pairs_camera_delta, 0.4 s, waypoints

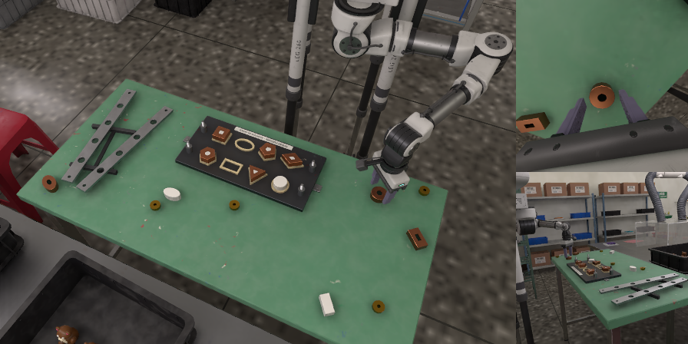R 351 52 1179, 0 58 82, -32 -77 55, 60. Base. Camera 1023, 0 -58 -81

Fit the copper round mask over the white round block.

position x=+0 y=+9 z=+12 rotation rx=-0.1 ry=+0.0 rz=+0.0 | base forward=+0 left=+0 turn_left=+0.0
